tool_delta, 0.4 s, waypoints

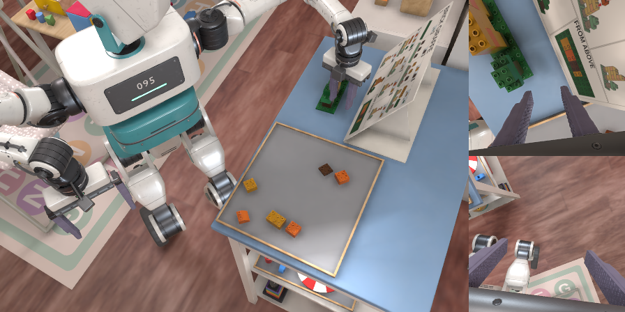R -405 839 415, 0 100 0, -86 0 -50, 128. L 218 962 832, 0 100 0, 71 0 -70, 46. Camera 1829, -9 82 56, 99 11 0

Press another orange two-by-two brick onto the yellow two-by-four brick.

R500500500 L380599535500500538500
